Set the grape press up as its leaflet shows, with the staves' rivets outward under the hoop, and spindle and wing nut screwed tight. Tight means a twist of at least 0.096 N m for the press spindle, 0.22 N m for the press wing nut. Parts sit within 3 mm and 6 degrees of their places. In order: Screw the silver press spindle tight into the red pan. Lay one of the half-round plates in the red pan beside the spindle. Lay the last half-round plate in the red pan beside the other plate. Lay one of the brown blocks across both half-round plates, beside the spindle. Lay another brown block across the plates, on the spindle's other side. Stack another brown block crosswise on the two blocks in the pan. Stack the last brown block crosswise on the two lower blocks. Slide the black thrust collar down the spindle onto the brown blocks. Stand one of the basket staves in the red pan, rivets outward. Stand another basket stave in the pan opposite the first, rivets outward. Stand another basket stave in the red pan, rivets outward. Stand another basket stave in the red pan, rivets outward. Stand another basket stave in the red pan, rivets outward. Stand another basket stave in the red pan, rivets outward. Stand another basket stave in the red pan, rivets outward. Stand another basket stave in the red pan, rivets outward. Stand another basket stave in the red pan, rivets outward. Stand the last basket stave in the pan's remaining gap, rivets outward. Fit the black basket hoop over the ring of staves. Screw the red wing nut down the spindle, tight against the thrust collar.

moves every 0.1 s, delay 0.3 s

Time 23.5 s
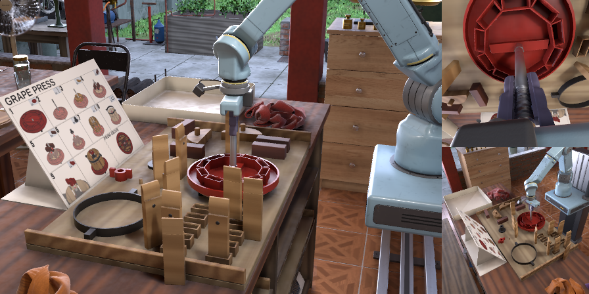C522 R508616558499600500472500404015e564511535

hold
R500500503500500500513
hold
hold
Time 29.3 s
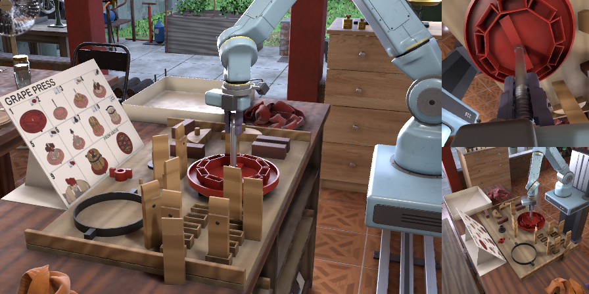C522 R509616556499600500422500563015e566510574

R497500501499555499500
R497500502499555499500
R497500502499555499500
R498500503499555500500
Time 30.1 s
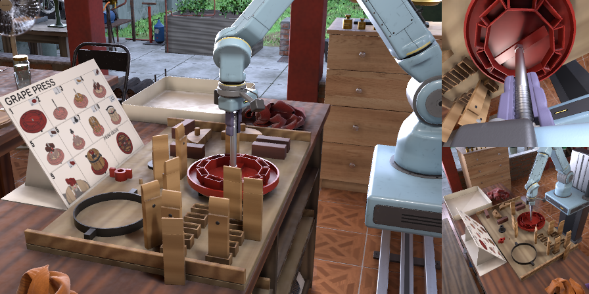C522 R506616556499600501572500570015e565509558

R501500505499555501500
R501500505499555501500
R502500505499556501500e500500487
R503500504500555501500e501500487
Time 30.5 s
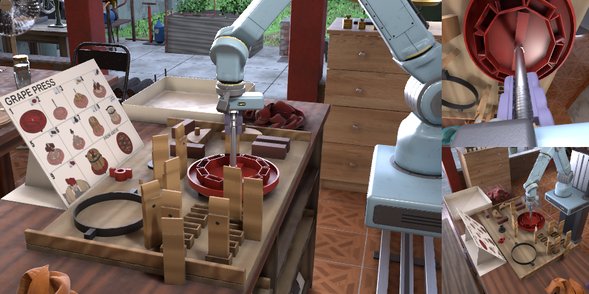C522 R505616557500600500600500492015e564509551

R503500504500556500500
R503500503500556500500
R504500503500555500500
R504500502500554500500
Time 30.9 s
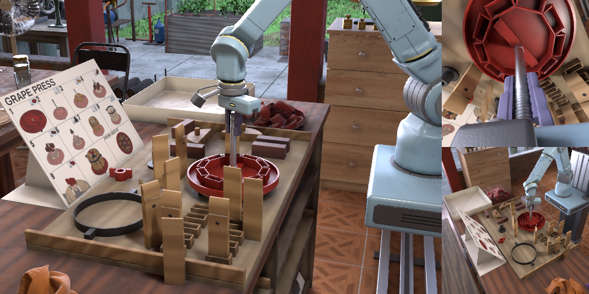C522 R506616558499600500568500427015e564509544

R504500502500553500500
R502500502500536500500
R501499502500514500500
hold
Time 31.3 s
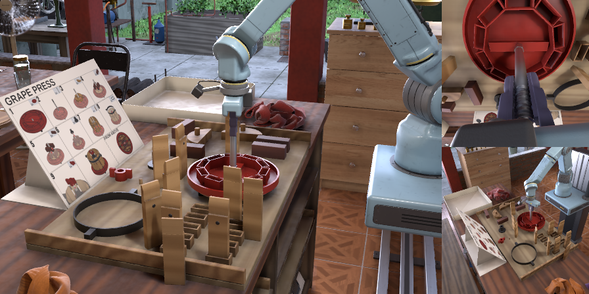C522 R507616558499600500480500402015e564511535

hold
R500499503500500500513
hold
hold
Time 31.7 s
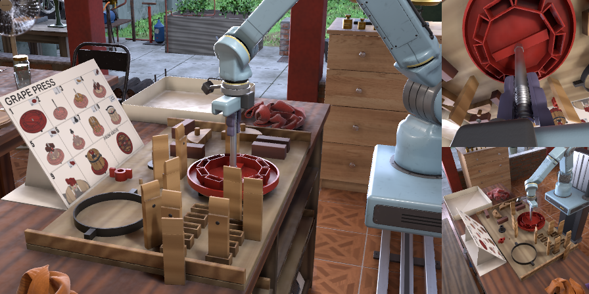C522 R508616558499600500449500414015e563512530

R500500500
R500501500500491500500
R498501502500469500500
R497500503500452500500
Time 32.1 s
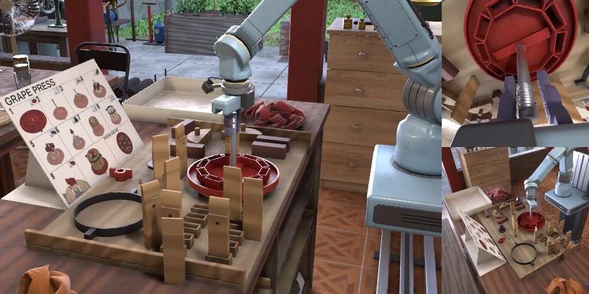C522 R508616559499600500449500414027e563512531

R496500502500446500500
R495500499500446500500
R495500498500446500500
R496500497500446500500e501497521
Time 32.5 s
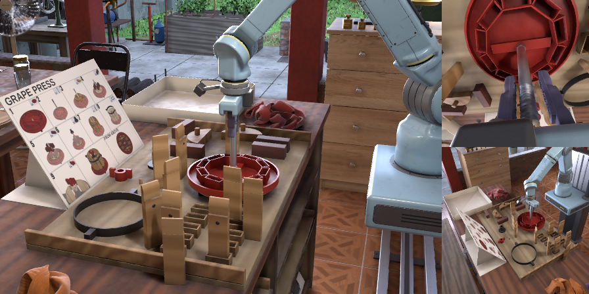C522 R507616560499600500488500401028e563511536

R496500496500445501500e501498521
R497500496500446501500e501499518
R498500495501446500500e501499516
R499500495501445500500
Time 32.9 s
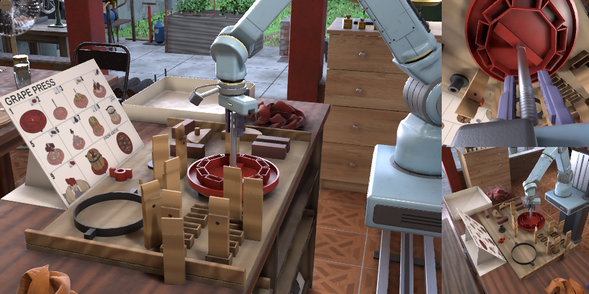C522 R506616559499600500557500418028e563510545

R500500495501446500500
R501500495500446500500
R502500495500447500500
R504500496501447500500
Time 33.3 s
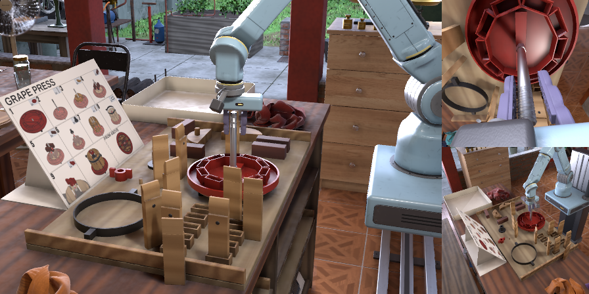C522 R504616557499600500599501489028e564509552

R504500497501446500500
R504500498500446500500
R505500499500445500500
R505500499500446501500
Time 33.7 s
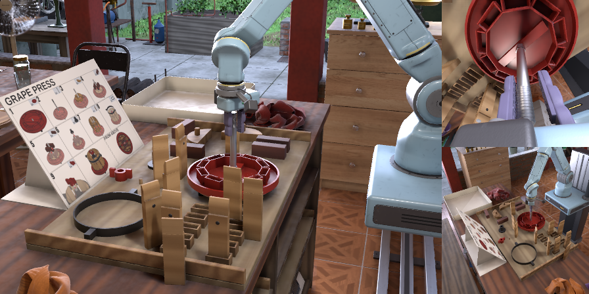C522 R505617555499600500575501566028e564509559

R505500500500445501500
R505500502501446500500
R505500502501446500500
R504500503500447500500
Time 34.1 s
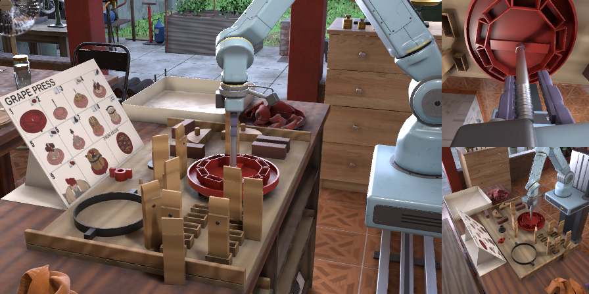C522 R507616554499600499491501600028e565509566

R503500504500447500500e502505523
R502500504500446501500
R501501505500446501500
R500501505500446500500
